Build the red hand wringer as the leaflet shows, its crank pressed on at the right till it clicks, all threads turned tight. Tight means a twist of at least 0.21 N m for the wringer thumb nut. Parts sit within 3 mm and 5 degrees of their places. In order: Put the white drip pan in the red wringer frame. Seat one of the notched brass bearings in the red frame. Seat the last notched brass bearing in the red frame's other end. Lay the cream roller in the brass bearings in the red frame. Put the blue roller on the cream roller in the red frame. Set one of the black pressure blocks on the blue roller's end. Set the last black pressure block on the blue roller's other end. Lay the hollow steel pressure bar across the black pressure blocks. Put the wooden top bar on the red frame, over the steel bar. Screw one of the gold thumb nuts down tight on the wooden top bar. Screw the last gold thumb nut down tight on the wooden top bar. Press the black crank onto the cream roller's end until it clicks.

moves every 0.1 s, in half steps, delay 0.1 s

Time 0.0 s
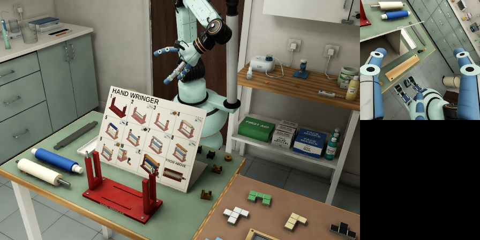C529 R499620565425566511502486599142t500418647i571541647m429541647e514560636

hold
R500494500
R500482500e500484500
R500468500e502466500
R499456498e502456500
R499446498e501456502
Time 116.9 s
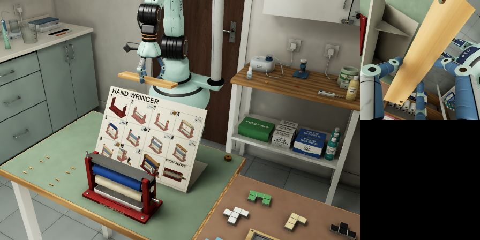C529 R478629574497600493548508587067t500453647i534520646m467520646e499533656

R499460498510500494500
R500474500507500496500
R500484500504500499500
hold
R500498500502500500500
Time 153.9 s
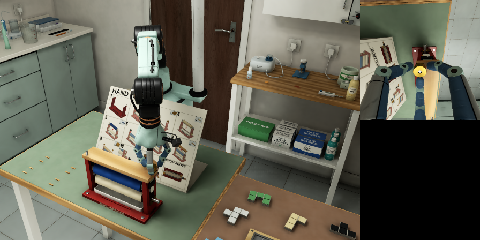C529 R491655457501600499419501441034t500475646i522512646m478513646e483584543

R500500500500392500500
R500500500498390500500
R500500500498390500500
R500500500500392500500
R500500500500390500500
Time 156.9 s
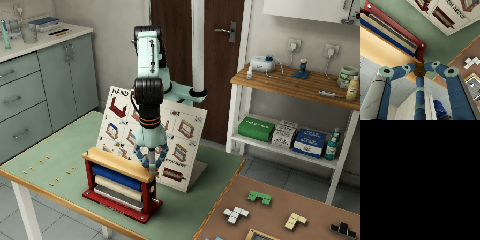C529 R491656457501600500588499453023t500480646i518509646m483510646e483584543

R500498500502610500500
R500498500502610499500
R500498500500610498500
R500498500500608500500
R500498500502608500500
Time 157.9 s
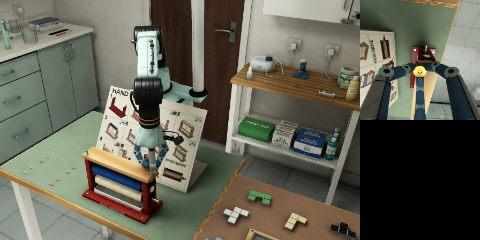C529 R491656457502600500416501445023t500480646i517509646m483510646e483584543

R500498500500610500500
R500498500500608500500
R500498500502608500500
R500498500502608500500
R500498500502608500500
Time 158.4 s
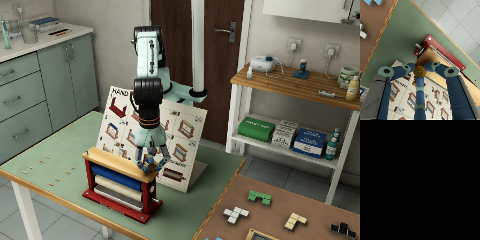C529 R490656457502600500410501544023t500480646i517509646m483510646e483585543

R500498500500608500500
R500498500500602502500
R500498500502564500500
R500498500500524500500
R500498500500504500500
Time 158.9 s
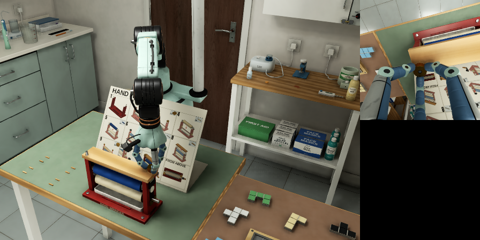C529 R490656457502600500468500595023t500480646i517509646m483510646e483585543

hold
hold
R500498500500502500500t500506497i490496495m509494495
R500500500500506500500t500502499i497498499m503498499
Rt500499500i501500500m499500500
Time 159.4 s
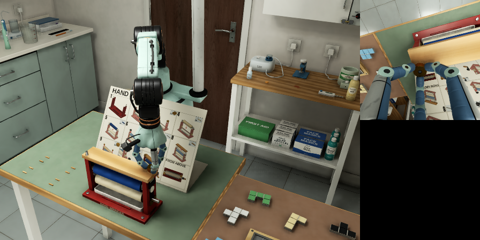C529 R490656457501600500470500595024t500480646i517509646m483510646e483585543

Rt500497500i503501500m497501500
Rt500497500i502502500m497501500
R500500500500492500500m498501500
R500500500500454500500i502501500
R500500500498414500500t500499500i502501500m499501500
R500500500498398500500
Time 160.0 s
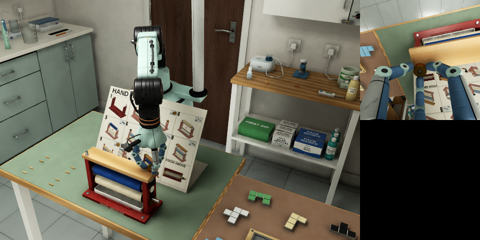C529 R490656457501600500457500590031t500477646i520511646m479512646e483585543

R500500500498394500500
R500500500500392500500t500499500
R500500500500392500500i500501500m499500500
R500500500498394500500
R500500500498392500500
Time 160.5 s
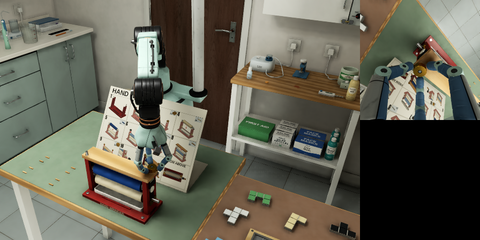C529 R491656457501600500401501513033t500475646i522512646m479512646e483585543

R500500500498392500500
R500500500500392500500
R500500500500392500500
R500500500498394500500
R500500500498394500500
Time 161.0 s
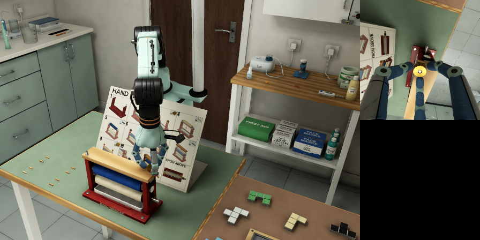C529 R491656457501600500437501422034t500475646i522513646m478512646e483585543

R500500500500392500500
R500500500500392500500
R500500500500394500500
R500500500498394500500
R500500500498394500500
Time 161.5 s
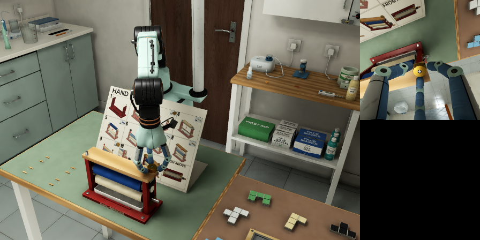C529 R491656457501600500533500406034t500475646i522513646m478512646e483585543

R500498500500392500500
R500500500500392500500
R500502500498392500500
R500500500498394500500
R500498500498394500500
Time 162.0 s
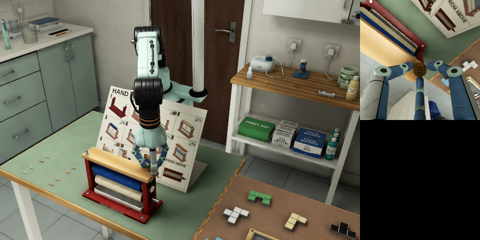C529 R491656457502600500598498479034t500475646i522513646m478512646e483584543

R500500500498392500500
R500500500500394500500
R500500500500402500500t500504500i495497500m505497500
R500500500498440500500t500501501i499499500m502499500
R500500500498490500500t500504499i494496498m507496498
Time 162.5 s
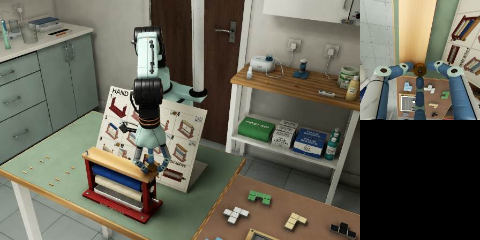C529 R491656457502600500571499570033t500476646i521512646m479512646e483585543

R500500500500548500500t500504500i496497500m504498500
R500500500502590500500
R500500500502606500500t500500501i498500499m501499499
R500502500502610500500t500505498i491497496m508495496
R500502500502610500500t500510495i485493492m514491492
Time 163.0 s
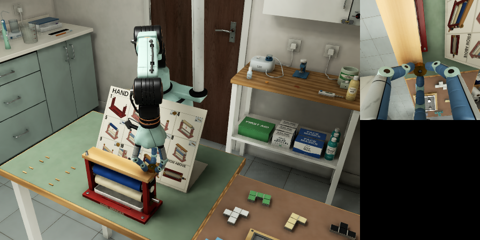C529 R491655457502600500595498530026t500479647i519510647m482511647e483584543

R500500500502608500500t500512494i484492491m515490491
R500500500502608500500
R500500500502610500500t500510495i485493492m514491492
R500498500500610500500
R500498500500612500500
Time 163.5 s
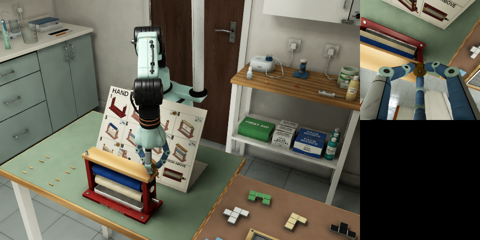C529 R491656457501600500574499433023t500480646i517509646m483510645e483585543

R500498500502608500500
R500498500502610500500
R500498500500610500500
R500498502500610500500
R500498502502610500500t500511495i484496493m513489493
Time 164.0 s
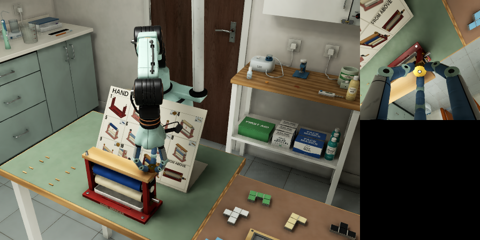C529 R491656457501600500479500402023t500479646i518508645m484511645e483584543

R500498500502610500500i483498493m511487493
R500498500500610500500i482500493m509484493
R500498500500610500500i482502493m507482493
R500498502502610500500i483504494m506479493
R499498504502604500500i483507494m504476492
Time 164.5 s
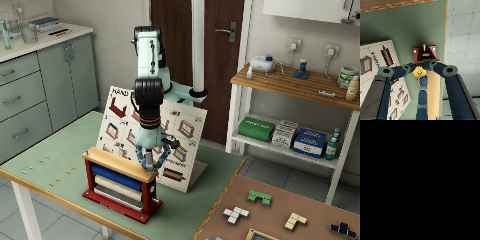C529 R491656456501600500405501467022t500481645i517502644m489517645e483585543

R499498504500568500500i483509494
Rt500512495i486505495
Rt501512495i491499497m501477494
Ri495494497m500478494
Rt500510496i498495499m502485496
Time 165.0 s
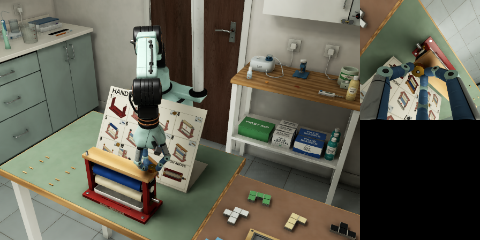C529 R490656456501600499401501516021t500478646i508514643m492515644e482585543

Rt500503499i499498499m501496499
Rt500499500i501501500m499501500
Rt500497500i502502500m497501500
Rt500495500i503502499m495501500
Rt500497500
Rt500499500
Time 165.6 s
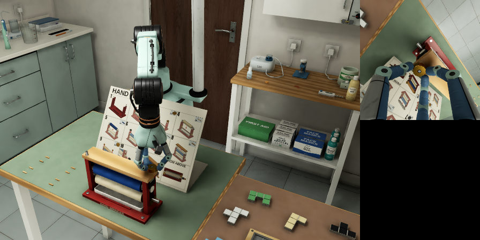C529 R490655457501600500401501517028t500475646i511517644m490518644e483584543

Rt500501500i501499500
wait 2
R498502500t500505500i510496503m495492502
Rt500510500
Rt500507500i508497503m497493502
Rt500499500m498498501
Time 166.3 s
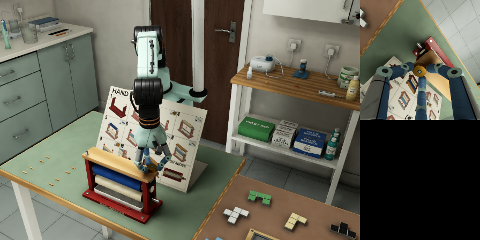C529 R490656457501600500401501516029t500478647i519514645m483513646e483584543

Rt500507496i490493496m511494495
Rt500516492i478487489m522488487
R500500498500504498500t500519490i476486486m524487484
R500498498500522498500t500517492i483490491m522489487
R498498500500542500500t500517491i482489490m523488486
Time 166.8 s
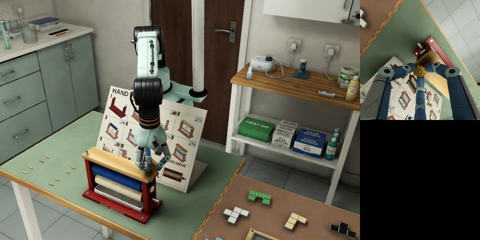C529 R490656457502600500402502518022t500481646i516510644m484511645e482585543

R499498498500550502500t500519489i479489487m525486483
R499498498500552500500t500521489i476490486m524484483
R499498498500554500500t500520489i475491485m522482483
R497498497500552500500i474493485
R498498500500532500500i473495486m519478484
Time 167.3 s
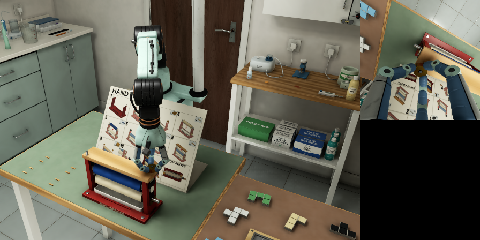C529 R491656457502600500418502558022t500481645i519505644m489516644e482584543

R498496500500512500500t500517491i477500489m516477485
Rt500519490i474499487m518475483
Ri474500487m518474483
R500496502500502500500i474501487m517473483
R500496502500514500500
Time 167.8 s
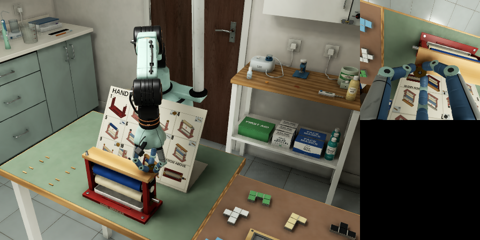C529 R490656457502600500427502569021t500482645i518503643m489517644e482585543

R500496500500524500500i473502487m517472482
R500496502500520500500i473503488m516471483
hold
Ri473505488m515469482
hold
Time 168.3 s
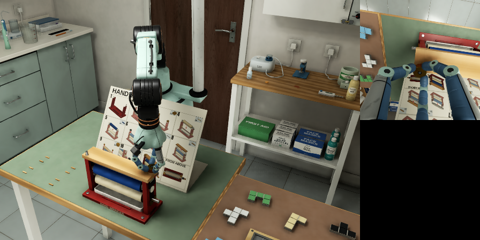C529 R490656456502600500436502577021t500482645i517503644m489517644e482584543

Rt500515493i479502491m514476487
R500498502500498502500t500505498i494500498m505493497
R500498502500496502500t500499500i501500500m499501500
Rt500497500i502502500m497502500
R500498500t500496500i503503500m496502500
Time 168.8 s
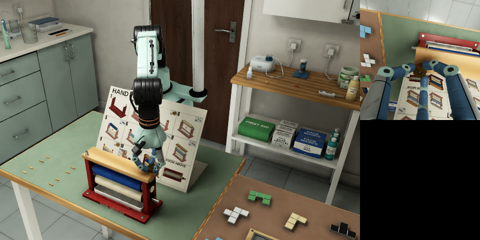C529 R490656457502600499434502575025t500480646i519502644m489518645e482584543

hold
hold
Rt500498500i501504501m495498501
R500498500t500498501i501506502m494496502
R500486500500502498500t500497501i501506502m493495501
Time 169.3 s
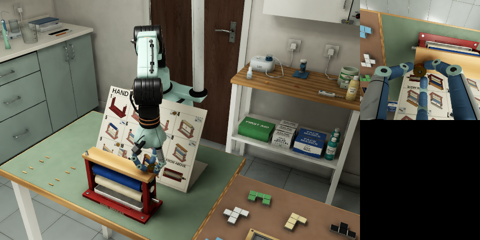C529 R490656457502600499435501576032t500476646i522507644m483518645e482584543

R500472500500504498500t500496501i503506502m494497501
R500468500m495499500
R506470501498498500500
R525476506494492500500m498500500
R546478514487486501500i501501500
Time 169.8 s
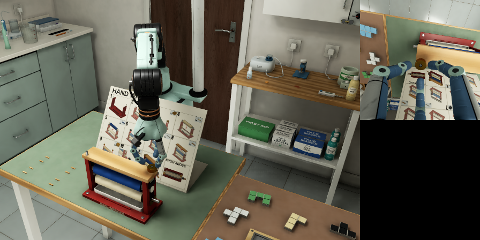C529 R491649457502600498435503576040t500472647i524514647m476515646e482583544

R571476522480478499500
R590474529476472498500
R596476535476470498500
R598480537476468498500
R597484539473468499500
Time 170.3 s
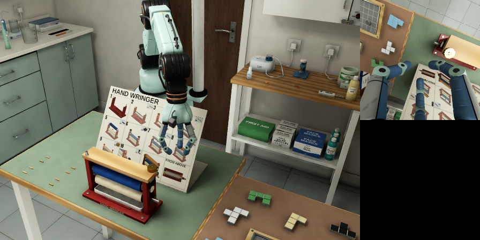C529 R513642463506598479419517556041t500471647i525514647m475514646e489565557

R596486543475468500500
R595490549477466502500
R590496552478466505500
R584502558480464507500
R582510568481462510500
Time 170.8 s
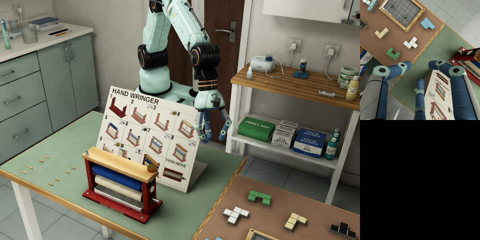C529 R540640476513591460406523523041t500471647i525514647m475514646e495553572

R572518576484460513500
R558526583488456516500
R540534588491454518500
R523540590495454521500
R504548590500454523500
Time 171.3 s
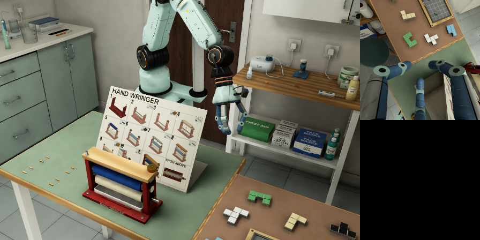C529 R555647498517587455402509481041t500471647i525514647m475514646e499546583

R488552590504452524500
R474554586507452522500
R465554582509452523500
R456554576511454523500
R451554572513454522500
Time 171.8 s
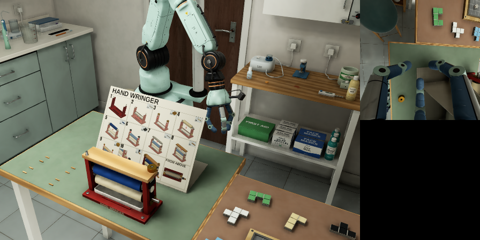C529 R550661522515593465421490439041t500471647i525514647m475514646e498543589

R446554567515454520500
R438556565515454520500
R433556560515454520500
R434554556516454518500
R434550547516458517500
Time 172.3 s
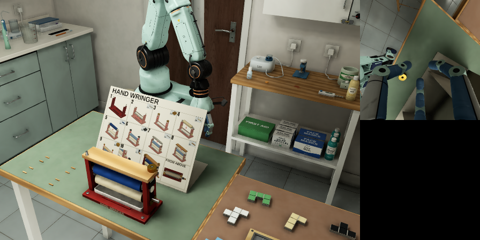C529 R533677540508598483457488410041t500471647i525514647m475514646e496543588

R438546540517464515500
R449538532516470510500
R462528521511478507500
R472522514507484504500
R482514508505490503500
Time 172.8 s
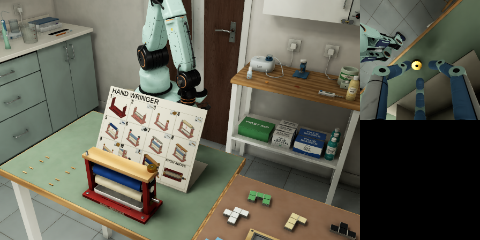C529 R519687550501600497485497401041t500471647i525514647m475514646e495546581

R489510503503494503500
R496506501
hold
R500500500
hold
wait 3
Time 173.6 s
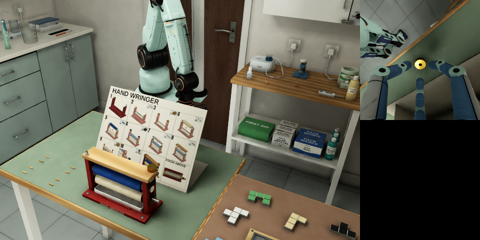C529 R517689550500600499489499401041t500471647i525514647m475514646e495548579

R500502500
hold
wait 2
R500508500502500499500
R500518500
R500526500
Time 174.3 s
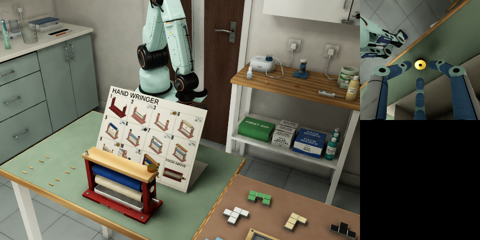C529 R517690551500600500489500401041t500471647i525514647m475514646e495548578

R502528500
R502524500
R500518500
hold
R500502500
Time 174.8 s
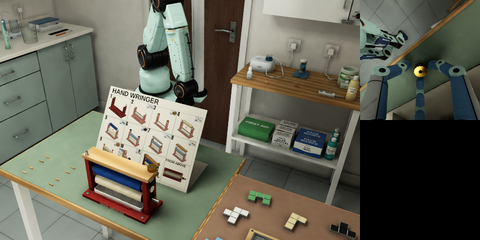C529 R517697550500600500489500401041t500471647i525514647m475514646e498552573

hold
Rt500512500i489494500m510494500
hold
Rt500511500i490494500m510494500
Rt500503498i496498498m504498498
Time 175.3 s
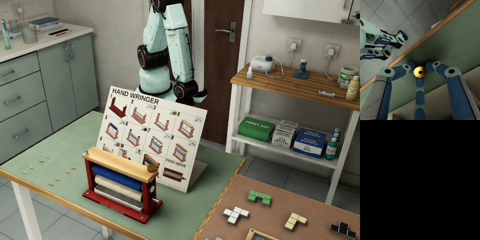C529 R517697550500600500489500401026t500480647i518511648m481511647e498553573

Rt500507496i490494494m510494494
Rt500512493i484491490m516491490
R500494500i484491491
R500482500
R500474500
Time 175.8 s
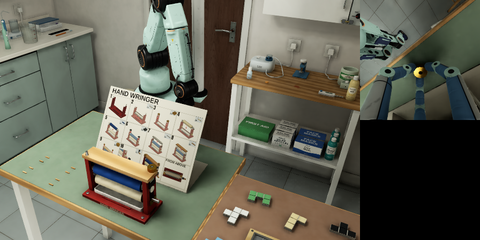C529 R517696550501600500489500401023t500482646i518509646m482510646e498552573

R500474500
R500480500i484493492
R500486500
R500492500
hold
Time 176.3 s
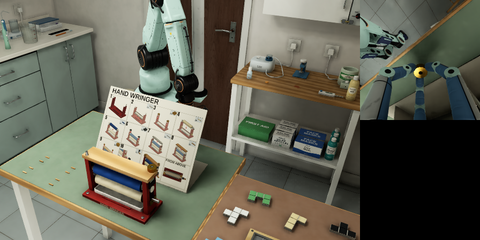C529 R517690551501600500489500401023t500482646i517510646m482510646e495549578

hold
hold
R498486500499498498500
R496468501497496495500
R489444503493486494500
R483422504489474493500
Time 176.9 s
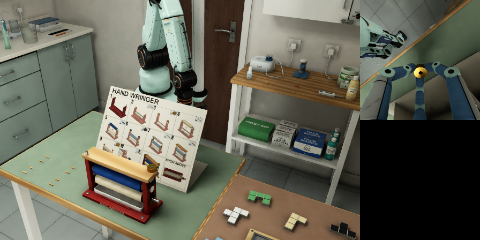C529 R517686551503600499492499400023t500482646i517510646m482510646e493546581

R476406504487464493500
R472402505484460496500
R468400502482456499500
R467404500481454501500
R466404496483452504500t500510495i484492491m517493491
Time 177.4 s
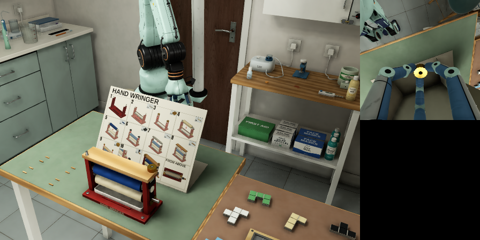C529 R509659551510598486528483405023t500482646i517510646m482510646e477535610

R463404491482452506500
R461406484479450509500
R458410477478448513500
R453416465482448516500
R450426452483448518500
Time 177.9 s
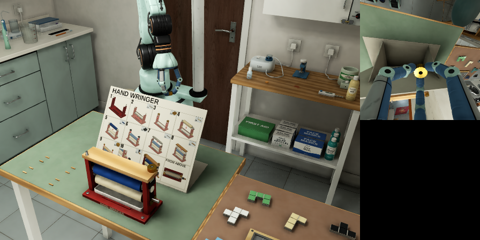C529 R498633547513595472569472434023t500482646i518509646m483511646e468534637

R448442437484450521500i483494491m515492492
R446458427488452524500
R446480418492454525500
R446496412496456524500
R446512410500458523500
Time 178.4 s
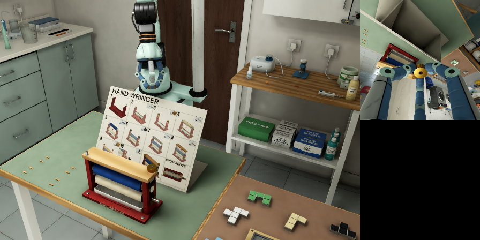C529 R484621528508594467595483475023t500482646i517510646m482510646e473534633

R446522410502458523500
R446528412503458521500
R443534415505458520500
R442540419508456518500
R441542423510454519500
